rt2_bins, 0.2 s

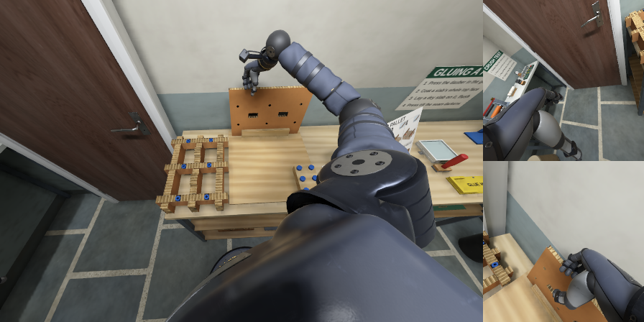R 592 -461 333, 3 8 -100, 98 -22 1, 36, tips 15 21 124, 21 73 125, 4 72 125, -12 73 122, -28 75 109. L 380 420 257, 0 0 -100, -100 0 0, 96, tips 15 12 123, 21 -106 124, 4 -106 125, -13 -107 122, -28 -104 102. Base. Head -38 55. Camera 107 -44 724, 45 -35 -82, -61 -79 0

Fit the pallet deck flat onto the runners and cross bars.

0 134 109 134 130 129 100 160 128 128 128 128 128 128 128 128 128 128 128 128 128 128 128 128 128 128 128 128 128 0 128 128 128 128 128 128 128 128 128 128 128 128 128 128 128 128 128 128 128 128
